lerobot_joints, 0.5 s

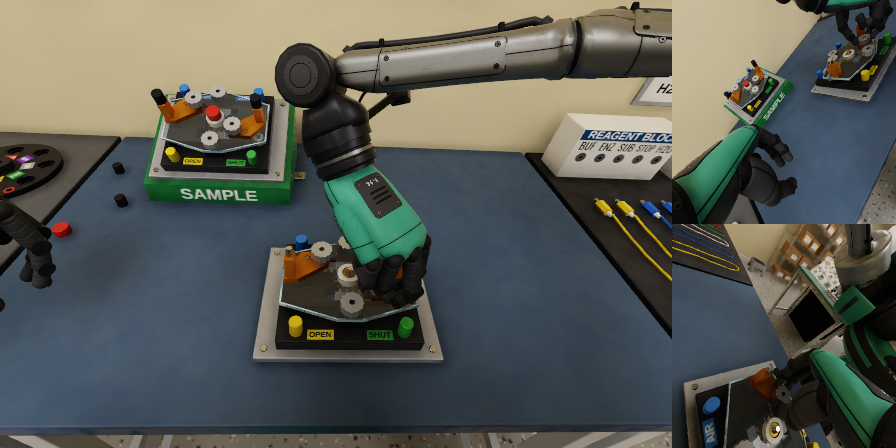R joints 126 35 -114 105 131 -108 -141, 380 -153 77, -3 -2 -100, -90 -43 4, 17, tips 15 31 123, 24 61 125, 5 65 125, -10 40 63, -21 39 57. L joints 41 67 -11 133 82 -81 10, 428 205 109, 0 0 -100, -77 64 0, 21, tips 15 -28 125, 24 -65 126, 6 -64 126, -10 -40 66, -22 -39 60. Torso joints 180. Base. Head -16 32. Camera 176 -24 379, 69 -23 -69, -26 -96 6
{"right_j1.pos": 126.3, "right_j2.pos": 35.0, "right_j3.pos": -113.8, "right_j4.pos": 104.8, "right_j5.pos": 131.3, "right_j6.pos": -107.5, "right_j7.pos": -141.0, "right_grip.pos": 17, "right_thumb_x.pos": 15.4, "right_thumb_y.pos": 30.9, "right_thumb_z.pos": 123.5, "right_index_x.pos": 24.1, "right_index_y.pos": 60.7, "right_index_z.pos": 124.6, "right_middle_x.pos": 5.4, "right_middle_y.pos": 64.6, "right_middle_z.pos": 125.5, "right_ring_x.pos": -9.6, "right_ring_y.pos": 40.0, "right_ring_z.pos": 62.9, "right_little_x.pos": -20.6, "right_little_y.pos": 38.9, "right_little_z.pos": 56.7, "left_j1.pos": 40.5, "left_j2.pos": 67.4, "left_j3.pos": -10.7, "left_j4.pos": 133.2, "left_j5.pos": 81.8, "left_j6.pos": -81.4, "left_j7.pos": 9.8, "left_grip.pos": 22, "left_thumb_x.pos": 14.6, "left_thumb_y.pos": -28.4, "left_thumb_z.pos": 124.6, "left_index_x.pos": 24.0, "left_index_y.pos": -64.6, "left_index_z.pos": 125.7, "left_middle_x.pos": 6.2, "left_middle_y.pos": -64.5, "left_middle_z.pos": 125.6, "left_ring_x.pos": -10.1, "left_ring_y.pos": -40.0, "left_ring_z.pos": 66.2, "left_little_x.pos": -21.6, "left_little_y.pos": -38.8, "left_little_z.pos": 59.6, "t1.pos": 180.4, "forward.pos": 0.0, "left.pos": 0.0, "turn_left.pos": 0.0, "pan.pos": -15.6, "tilt.pos": 31.9}

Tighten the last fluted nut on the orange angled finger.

{"right_j1.pos": 127.4, "right_j2.pos": 40.6, "right_j3.pos": -116.3, "right_j4.pos": 103.6, "right_j5.pos": 139.2, "right_j6.pos": -99.4, "right_j7.pos": -123.9, "right_grip.pos": 1, "right_thumb_x.pos": 20.1, "right_thumb_y.pos": 64.7, "right_thumb_z.pos": 108.5, "right_index_x.pos": 21.4, "right_index_y.pos": 46.4, "right_index_z.pos": 119.4, "right_middle_x.pos": 4.8, "right_middle_y.pos": 43.0, "right_middle_z.pos": 114.6, "right_ring_x.pos": -9.5, "right_ring_y.pos": 40.0, "right_ring_z.pos": 57.9, "right_little_x.pos": -20.5, "right_little_y.pos": 39.6, "right_little_z.pos": 52.9, "left_j1.pos": 40.3, "left_j2.pos": 67.6, "left_j3.pos": -10.4, "left_j4.pos": 133.3, "left_j5.pos": 82.0, "left_j6.pos": -81.3, "left_j7.pos": 9.7, "left_grip.pos": 22, "left_thumb_x.pos": 14.7, "left_thumb_y.pos": -27.8, "left_thumb_z.pos": 124.5, "left_index_x.pos": 24.0, "left_index_y.pos": -64.6, "left_index_z.pos": 125.7, "left_middle_x.pos": 6.2, "left_middle_y.pos": -64.5, "left_middle_z.pos": 125.6, "left_ring_x.pos": -10.2, "left_ring_y.pos": -40.2, "left_ring_z.pos": 65.6, "left_little_x.pos": -21.3, "left_little_y.pos": -38.8, "left_little_z.pos": 59.7, "t1.pos": 180.2, "forward.pos": -0.1, "left.pos": -0.1, "turn_left.pos": 0.0, "pan.pos": -15.8, "tilt.pos": 31.9}
